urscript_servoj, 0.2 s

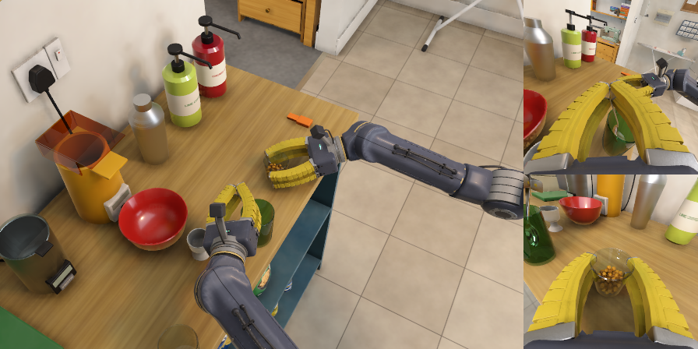R joints 35 12 -15 76 67 -47 156, 835 -136 41, 79 55 -27, 57 -82 0, 49. L joints 59 19 -50 55 141 -52 134, 830 21 141, 37 -92 -12, -86 -39 31, 0. Camera 509 535 960, 29 -55 -78, -89 -46 0
servoj([0.6094, 0.2132, -0.2635, 1.3199, 1.1772, -0.8126, 2.7313]) # right
rq_move(142) # right
servoj([1.0287, 0.3273, -0.8801, 0.9519, 2.4591, -0.9107, 2.3347]) # left
rq_move(254) # left

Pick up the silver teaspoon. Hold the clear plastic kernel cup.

servoj([0.6193, 0.2168, -0.2614, 1.3436, 1.1635, -0.8407, 2.7738]) # right
rq_move(153) # right
servoj([1.0630, 0.3507, -0.9014, 1.0019, 2.4407, -0.8882, 2.3985]) # left
rq_move(255) # left
